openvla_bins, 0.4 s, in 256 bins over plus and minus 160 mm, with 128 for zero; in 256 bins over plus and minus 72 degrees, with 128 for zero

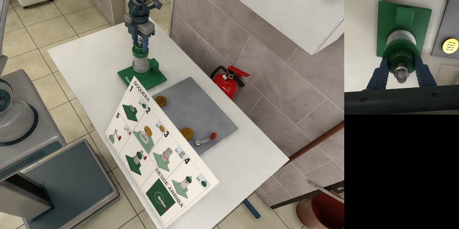R -128 -277 903, -10 52 85, 76 59 -28, 41. Base. Camera 841, 9 -51 -85

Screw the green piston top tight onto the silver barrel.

128 127 128 128 128 128 137 128 128 128
